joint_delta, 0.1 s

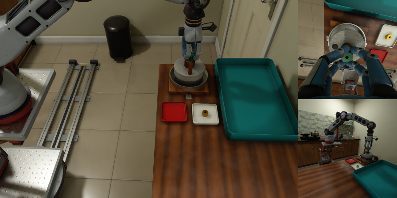R joints -21 54 61 0 65 100, 938 259 970, -1 0 -100, 20 -98 0, 0, tips 22 -2 143, 18 13 147, -18 1 143, -18 -10 146. Torso joints 450. Camera 855 -561 1624, -8 66 -75, 100 7 -5

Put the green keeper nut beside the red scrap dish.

R500500497501501254500t496496502i500491497m500505502r500507497
